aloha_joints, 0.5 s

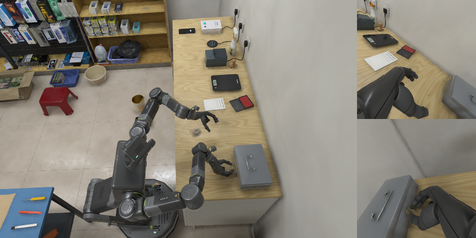R joints 118 -1 -107 86 -124 101 20, 618 24 951, 86 17 -48, 6 -97 -24, 22, tips 15 28 124, 23 65 125, 6 66 125, -10 40 67, -21 39 59. L joints 100 73 -64 128 -121 79 -50, 532 277 1031, 59 -55 -59, -58 -80 16, 80, tips 15 1 125, 24 -94 125, 6 -95 125, -10 -40 66, -22 -40 59. Torso joints 169. Base. Camera 365 -552 2275, -3 58 -81, 100 -2 -5
[1.738, 1.266, -1.113, 2.227, -2.115, 1.387, -0.869, 0.83, 0.015, 0.001, 0.125, 0.024, -0.094, 0.125, 0.006, -0.095, 0.125, -0.010, -0.040, 0.066, -0.022, -0.040, 0.059, 2.057, -0.022, -1.860, 1.507, -2.159, 1.769, 0.341, 0.23, 0.015, 0.028, 0.124, 0.023, 0.065, 0.125, 0.006, 0.066, 0.125, -0.010, 0.040, 0.067, -0.021, 0.039, 0.059, 0.169, 0.000, 0.000, 0.000]

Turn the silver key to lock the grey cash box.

[1.741, 1.267, -1.110, 2.227, -2.112, 1.389, -0.870, 0.83, 0.015, 0.000, 0.124, 0.024, -0.094, 0.125, 0.006, -0.095, 0.125, -0.010, -0.040, 0.066, -0.021, -0.040, 0.059, 2.002, -0.022, -1.824, 1.458, -2.224, 1.771, 0.303, 0.23, 0.015, 0.028, 0.124, 0.023, 0.065, 0.125, 0.006, 0.066, 0.125, -0.010, 0.040, 0.067, -0.022, 0.040, 0.060, 0.168, 0.000, 0.000, 0.000]
